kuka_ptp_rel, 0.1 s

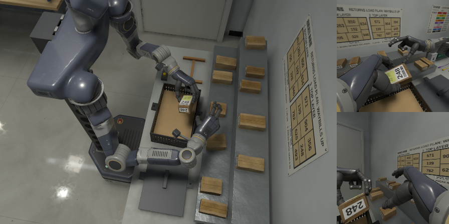R joints 45 34 -47 79 111 -67 -41, 521 -80 304, -5 88 -47, 64 39 66, 90, tips 15 -6 125, 23 99 126, 7 99 125, -10 40 66, -22 39 60. L joints 61 17 -92 126 15 -58 47, 424 -21 276, 19 -64 -74, -96 6 -29, 50, tips 14 -14 124, 24 -79 126, 6 -79 125, -10 -42 56, -22 -42 51. Torso joints 654. Base. Camera 448 -649 1312, -8 47 -88, 98 18 0

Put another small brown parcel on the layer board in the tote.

R: PTP_REL {A1 -0.64, A2 1.89, A3 -0.18, A4 -1.54, A5 -0.38, A6 -1.48, A7 -2.68}
L: PTP_REL {A1 -7.73, A2 0.64, A3 2.66, A4 -1.03, A5 -4.84, A6 -4.80, A7 4.07}
L: GRIP(35.1)
